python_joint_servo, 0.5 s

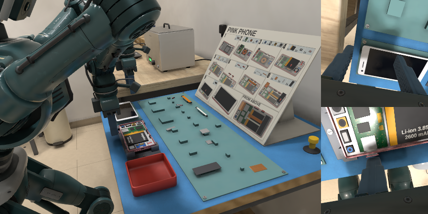R joints 123 21 -115 135 -75 61 102, 263 -62 23, 1 0 -100, 1 -100 0, 0. L joints 133 40 -127 122 -65 70 66, 370 163 74, 0 0 -100, -1 -100 0, 66. Torso joints 264. Base. Camera 222 -735 376, 26 88 -40, 95 -31 -9
right.servo_j([2.148, 0.373, -2.003, 2.357, -1.302, 1.072, 1.789])
right.gripper.move(0.000)
left.servo_j([2.329, 0.696, -2.213, 2.121, -1.129, 1.220, 1.151])
left.gripper.move(0.066)
torso.move(0.264)
base.move(0.000, 0.000, 0.000)

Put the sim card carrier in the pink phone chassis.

right.servo_j([2.141, 0.382, -2.008, 2.333, -1.300, 1.081, 1.757])
